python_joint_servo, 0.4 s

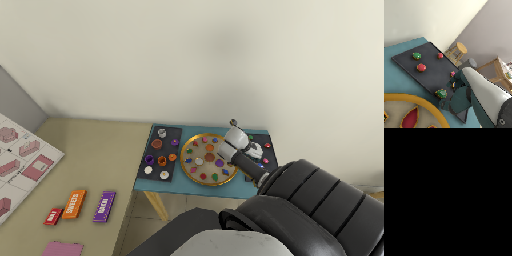R joints -14 33 94 1 -100 123, 233 -520 820, 0 0 -100, -51 -86 0, 22, tips 15 21 124, 15 73 125, 7 43 74, -10 40 66, -21 39 60. Torso joints 449. Base. Head -36 50. Camera 52 -50 1547, 52 -37 -77, -58 -81 0
arm.servo_j([-0.243, 0.577, 1.643, 0.026, -1.750, 2.152])
arm.gripper.move(0.022)
arm.move_thumb(0.015, 0.021, 0.124)
arm.move_index(0.015, 0.073, 0.125)
arm.move_middle(0.007, 0.043, 0.074)
arm.move_ring(-0.010, 0.040, 0.066)
arm.move_little(-0.021, 0.039, 0.060)
torso.move(0.449)
base.move(0.000, 0.000, 0.000)
head.move(-0.623, 0.872)

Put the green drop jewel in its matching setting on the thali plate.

arm.servo_j([-0.227, 0.558, 1.603, 0.005, -1.723, 2.142])
arm.move_middle(0.007, 0.044, 0.074)
